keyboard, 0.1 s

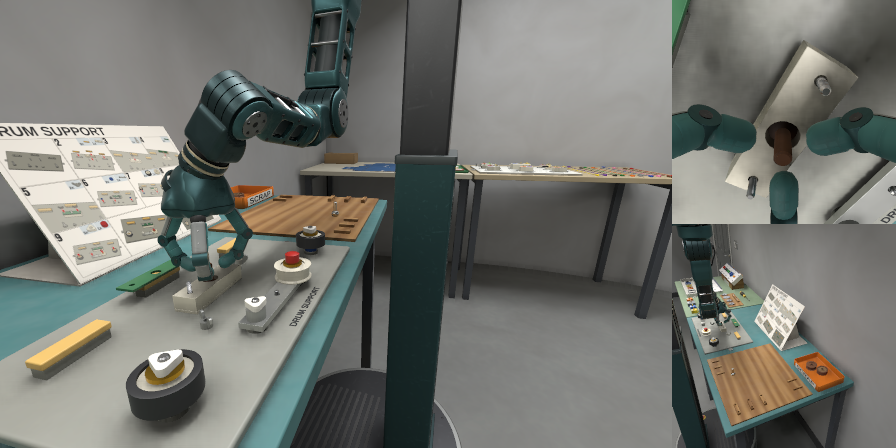R -190 200 437, 0 100 0, 97 0 -24, 33, tips 0 -27 137, 21 12 137, -20 12 136. Base. Camera 234, 0 28 96, 100 1 0

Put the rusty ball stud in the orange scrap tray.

> d1 f1 x1
